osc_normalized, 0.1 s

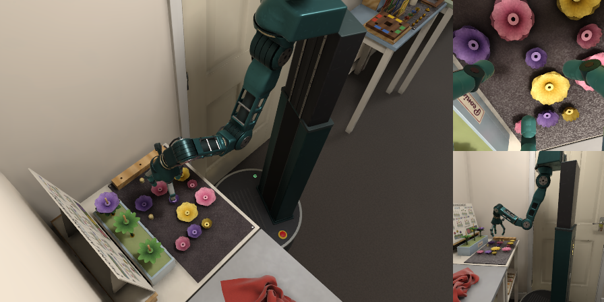R 465 107 125, 0 0 -100, -88 48 0, 81, tips 0 -49 152, 42 24 152, -42 24 152. Base. Camera 535 765 1249, -23 -53 -81, -94 34 5

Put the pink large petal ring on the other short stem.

[-0.124, 0.026, -0.063, -0.001, -0.011, 0.023, -0.10, 0.000, 0.000, 0.000, 0.000, 0.000, 0.000, 0.000, 0.000, 0.000, 0.000, 0.000, 0.000]
